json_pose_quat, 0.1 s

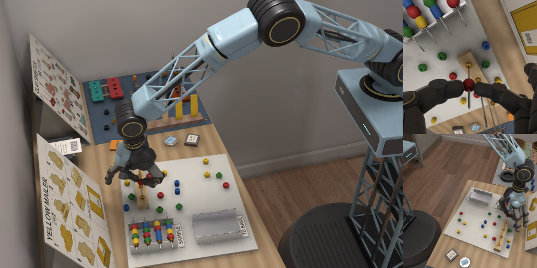R 848 90 112, -4 -14 -99, 87 -50 4, 14, tips 0 -21 158, 30 96 176, 0 16 160, -30 96 176. Camera 841 1237 1228, -12 -76 -63, -99 16 0
{"arm": {"position": [0.848, 0.090, 0.112], "rotation": [0.052, 0.864, 0.498, -0.051], "gripper": 0.014, "thumb": [0.000, -0.021, 0.158], "index": [0.030, 0.096, 0.176], "middle": [0.000, 0.016, 0.160], "ring": [-0.030, 0.096, 0.176]}}

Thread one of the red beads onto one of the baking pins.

{"arm": {"position": [0.847, 0.089, 0.076], "rotation": [0.053, 0.864, 0.498, -0.050], "gripper": 0.000, "thumb": [0.000, -0.017, 0.156], "index": [0.030, 0.095, 0.176], "middle": [0.000, 0.010, 0.157], "ring": [-0.030, 0.095, 0.176]}}
